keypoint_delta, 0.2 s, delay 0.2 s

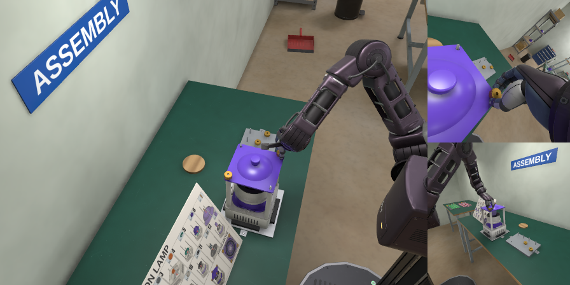R 182 867 730, 0 100 0, 3 0 100, 18, tips 12 22 104, 20 53 105, 6 54 106, -8 35 48, -18 35 43. Base. Camera 1124, -3 74 67, 100 3 0

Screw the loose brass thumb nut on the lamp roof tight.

R498499500518500491484501510t500493500i500507500m500509500r500499501l500500501 B500500500
